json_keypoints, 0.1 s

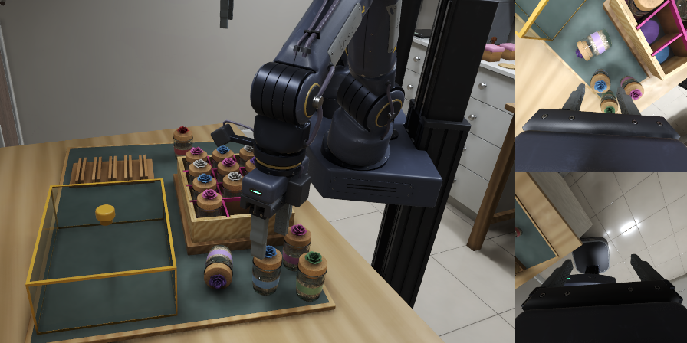R 414 -164 1124, 0 0 -100, 0 -100 0, 110. L 252 602 968, 0 0 -100, -46 -89 0, 59. Base. Camera 266 1158 1384, 2 -87 -48, -100 -6 7
{"right": {"points": [414.3, -163.9, 1243.8, 414.1, -98.9, 1123.8, 414.0, -228.9, 1123.9]}, "left": {"points": [251.6, 601.1, 1088.0, 233.5, 566.3, 967.8, 270.0, 636.9, 968.1]}, "base": [0.0, 0.0, 0.000]}

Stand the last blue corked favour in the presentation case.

{"right": {"points": [414.2, -163.8, 1243.9, 414.1, -98.8, 1123.9, 414.0, -228.8, 1123.8]}, "left": {"points": [251.1, 601.8, 1081.1, 233.0, 566.9, 961.0, 269.4, 637.6, 961.3]}, "base": [0.0, -0.1, 0.000]}
